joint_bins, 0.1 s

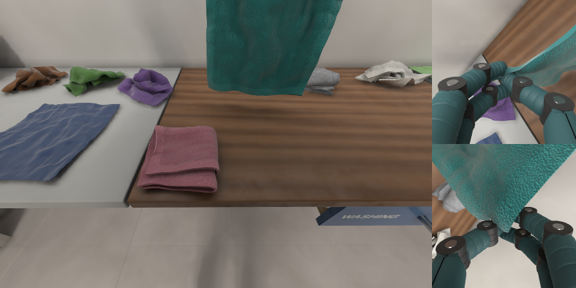R joints 85 68 -58 113 57 -78 26, 579 -210 1090, 70 0 -72, 54 65 53, 0, tips 0 -4 146, 12 7 148, -12 1 146. L joints 116 39 -89 98 -117 75 -49, 579 -1 1097, 71 1 -70, -53 -64 -55, 0, tips 0 6 146, 12 -5 148, -12 4 144. Torso joints 478. Base. Head 0 45. Camera 189 0 1035, 71 0 -71, 0 -100 0

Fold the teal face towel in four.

128 128 128 128 128 128 128 0 128 128 128 128 128 128 128 128 128 128 128 128 128 128 128 128 0 128 128 128 128 128 128 128 128 128 128 128 128 128 128 128
